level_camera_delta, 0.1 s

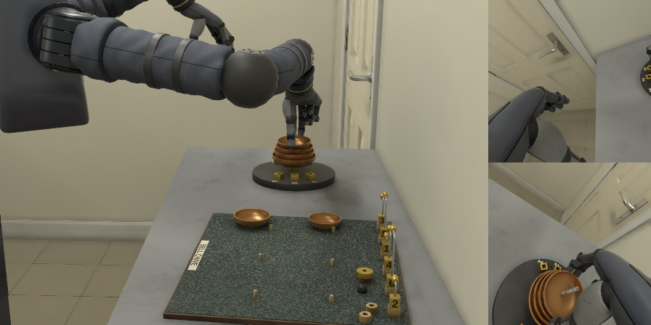R 113 395 1519, 0 100 0, 22 0 97, 71, tips 15 2 124, 24 88 125, 6 89 125, -10 43 56, -22 42 51. L -85 244 1726, 0 100 0, -88 0 -47, 96, tips 15 12 123, 21 -106 124, 4 -106 125, -13 -107 122, -28 -104 102. Base. Camera 491, 0 29 96, 100 0 0

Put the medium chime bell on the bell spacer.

R500492499500500500508t500496500i500505500m500505500r500500501l501499501 L500500500
